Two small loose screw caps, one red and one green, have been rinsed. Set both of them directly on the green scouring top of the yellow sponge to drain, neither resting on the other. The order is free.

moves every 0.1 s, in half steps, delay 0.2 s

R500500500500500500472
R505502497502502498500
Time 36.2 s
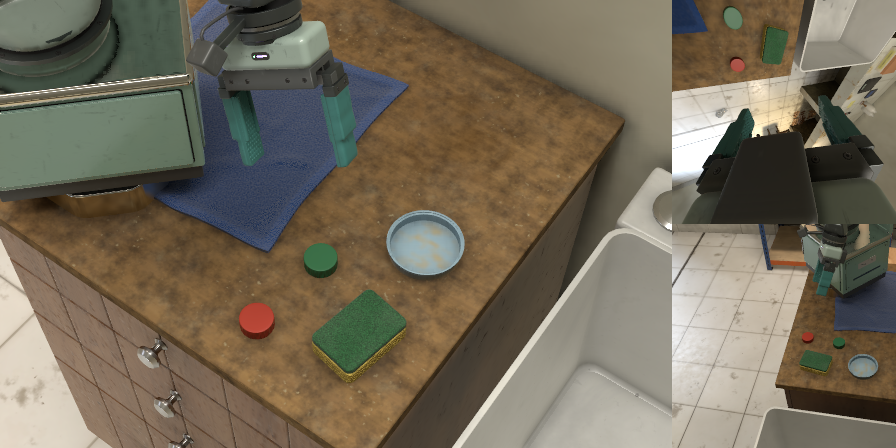C555 R487713420519587454589465471094e430596459

R513506494507504497500
R526516488515506494500
R541528483522510490500
R546540481527512486500
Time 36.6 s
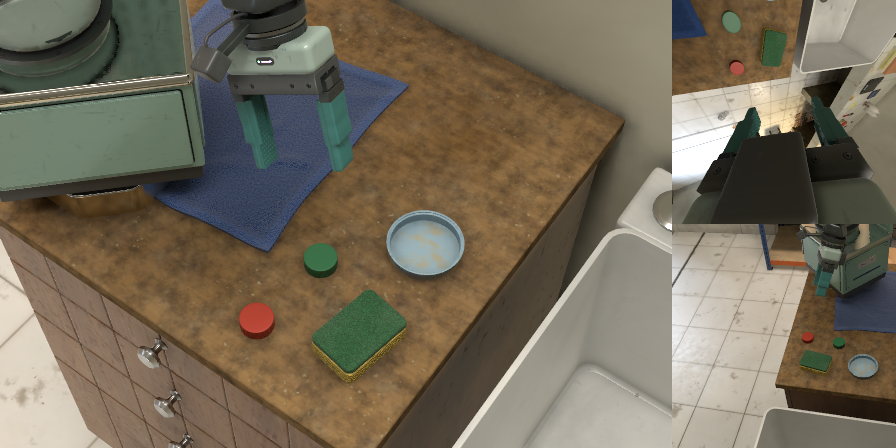C555 R489714419519588457588465468067e430597458

R545548483531514485500
R536554490531516485500
R529560497531516485500
R517564505531514485500
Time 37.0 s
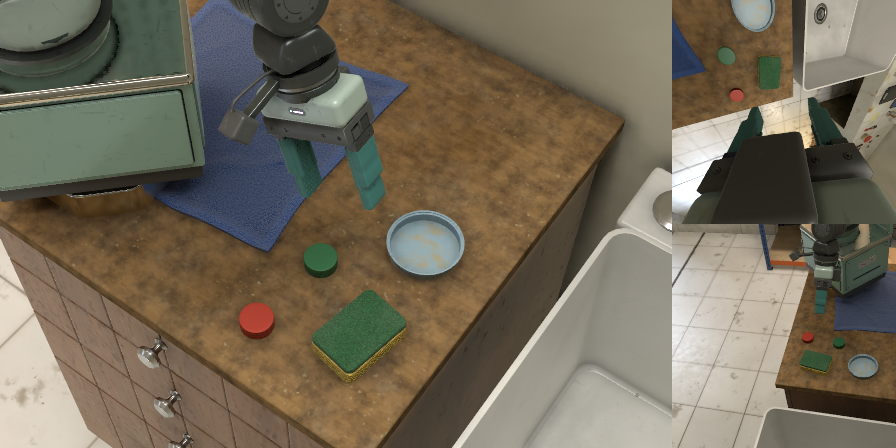C555 R499723416525593474581465452066e436602443

R506564511529514485500
R497566518531514485500
R490564521531514485500
R486560522529514485500
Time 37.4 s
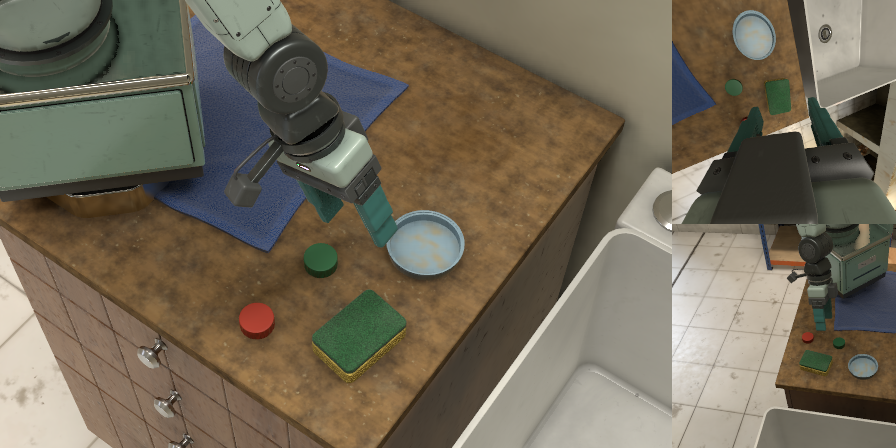C555 R502738417534594493571470436066e443609431

R484558524529514485500
R478558525531514485500
R477554527531514487500
R475556530531514487500
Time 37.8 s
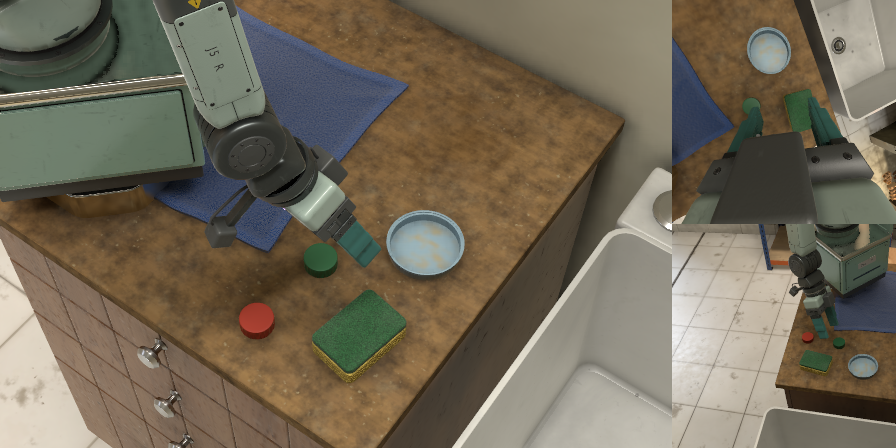C555 R499751422544589510560478423066e454618426

R472554532531514485500
R473548530529514487500
R477540527524512488500
R483530519518508491500
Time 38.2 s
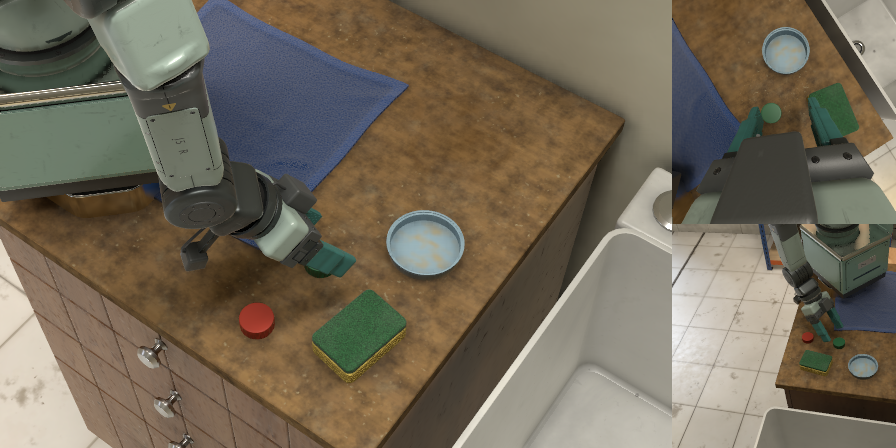C555 R493763428555580524549492413066e454632410

R487520514511506494500
R495510507507502497500
hold
R500500500
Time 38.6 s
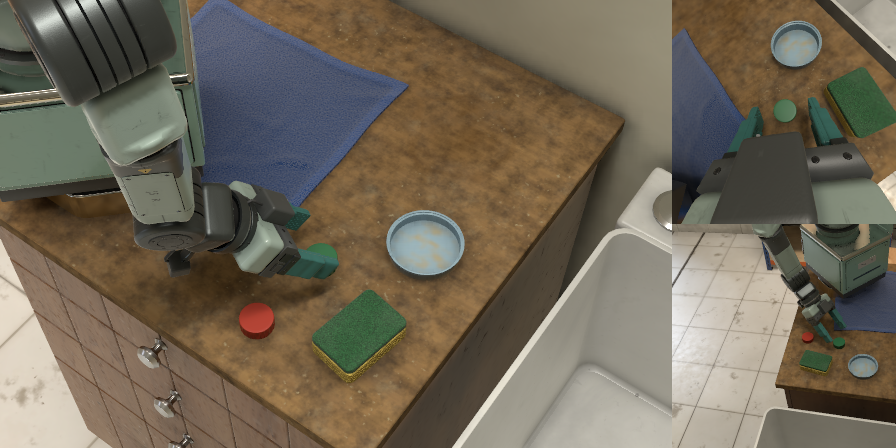C555 R489769432562573530544499410066e451645400

hold
hold
R504508503
R510520504e522520500
R513530506
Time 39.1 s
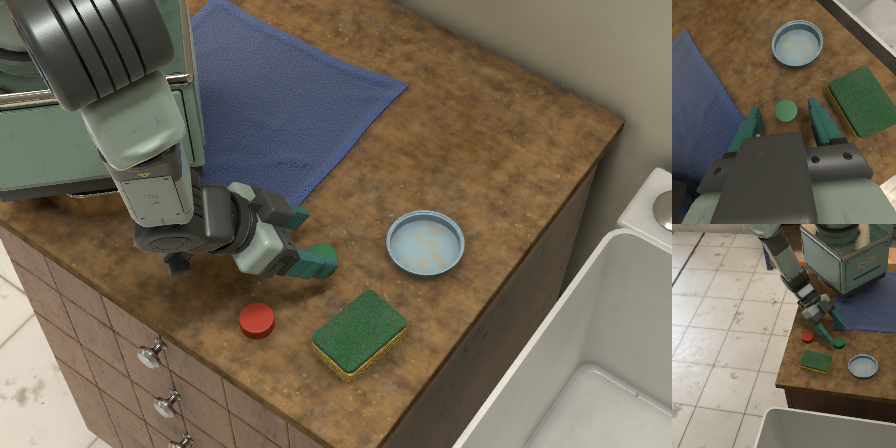C555 R489769432562573530544500410066e451646399

R515534507
R511530506
R508520503500500500469
R504510501
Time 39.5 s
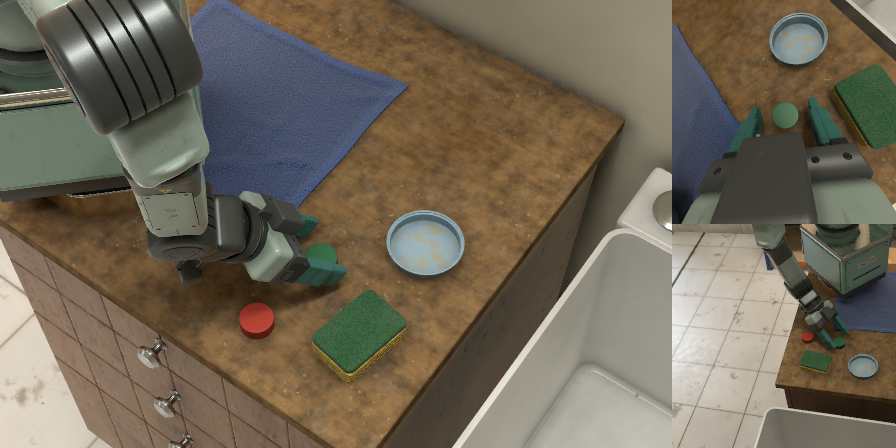C555 R492775434562573530544500410066e456652399

R502506500
hold
hold
hold
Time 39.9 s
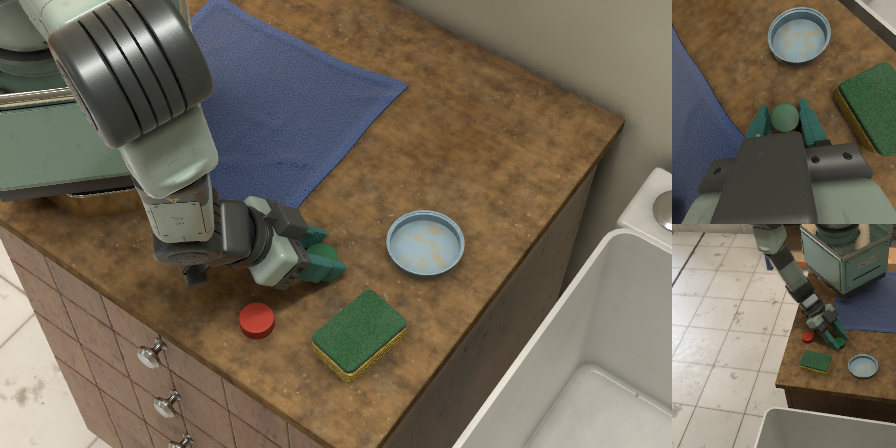C555 R493778434562573530544500410041e457655398

hold
R500484498500504500500
R506466491500508500500
R518450475500518500500
R532440455500528500500
R541446438500534500500
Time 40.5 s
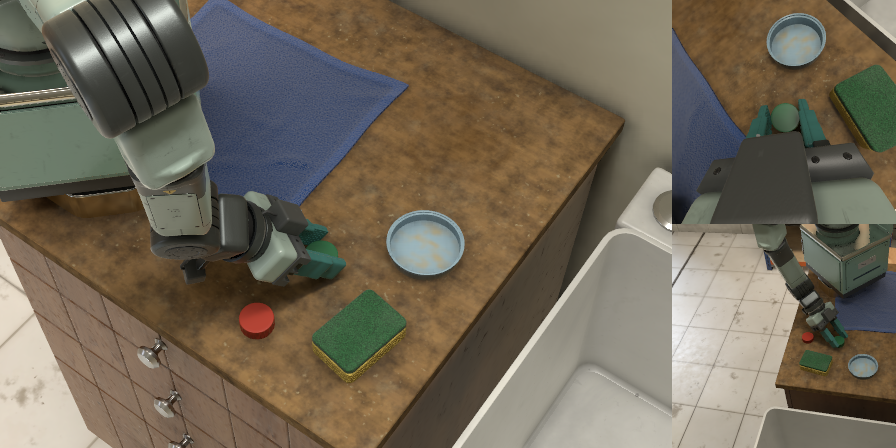C555 R493774433562573528541500409040e456652399

R549460425500536500500
R547478427500532500500
R541492436500528500500
R528504456500520500500
